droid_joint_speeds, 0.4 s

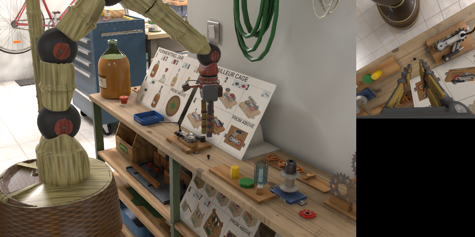R joints -15 4 29 96 0 49 21, 537 138 115, 1 0 -100, 10 99 0, 22. Torso joints 59. Base. Camera 155 -1301 708, 17 92 -35, 98 -19 -1

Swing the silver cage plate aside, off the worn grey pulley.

[-0.13, -0.04, -0.04, 0.00, 0.00, 0.09, -0.96, 0.83, 0.000, 0.000, 0.000, 0.000]
